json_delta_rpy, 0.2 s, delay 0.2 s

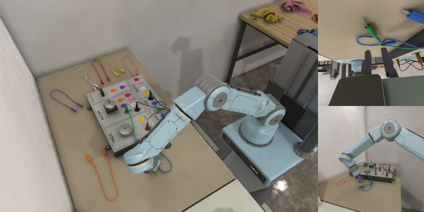R 587 -53 61, -46 -18 -87, 35 -94 0, 22. Base. Camera 795 353 918, -32 -59 -74, -87 49 -2

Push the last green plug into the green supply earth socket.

{"arm": {"position": {"x": 1.3, "y": -2.2, "z": -0.2}, "rotation": {"roll": -0.3, "pitch": 1.0, "yaw": -8.3}}}
